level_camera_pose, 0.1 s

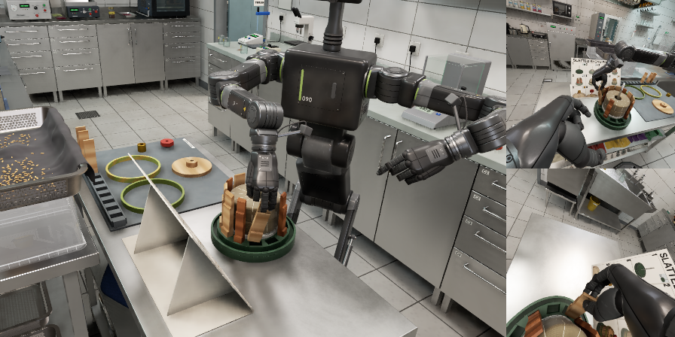R 61 552 908, -1 98 22, 2 22 -98, 4, tips 14 38 124, 24 56 125, 5 56 125, -10 43 56, -22 42 51. L 366 448 930, -40 70 59, 83 0 56, 43, tips 15 -7 124, 15 -86 125, 6 -44 74, -10 -40 66, -22 -39 59. Base. Camera 741, 2 45 89, 100 -5 0
R515638477499598522502522402004t500500500i500500500m500500500r500500500l500500500 L591612483460570559583500556043t500500500i500500500m500500500r500500500l500500500 B500500500

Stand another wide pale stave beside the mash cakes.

R515639477499598522503522403000t502521491i498490496m500489495r500500501l501499501
